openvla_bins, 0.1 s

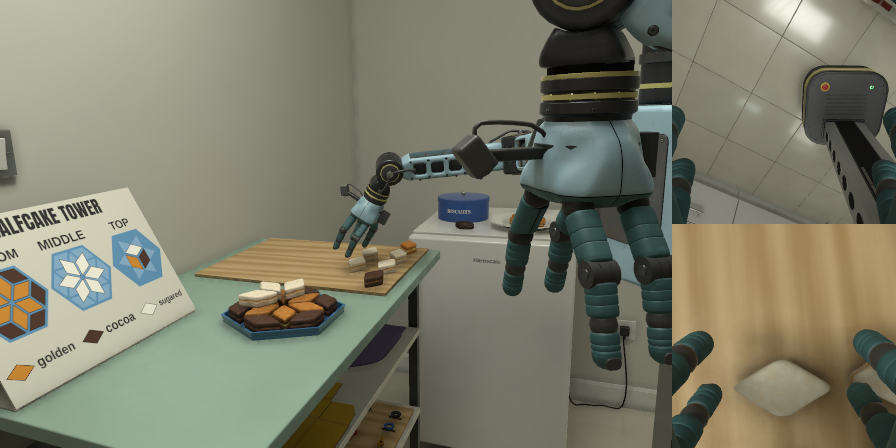R 40 50 1391, -40 82 41, 46 -21 87, 81, tips 19 -49 131, 19 49 131, -19 49 131, -19 -49 131. L 174 60 395, 4 98 21, -12 -20 97, 112, tips 19 66 131, 19 -66 131, -19 -66 131, -19 66 131. Base. Camera 419, -4 -98 -21

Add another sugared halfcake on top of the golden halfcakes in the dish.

129 134 129 128 128 128 186 128 128 128 128 128 128 128 128 128 128 128 128 128 128 128 128 128 128 255 128 128 128 128 128 128 128 128 128 128 128 128 128 128 128
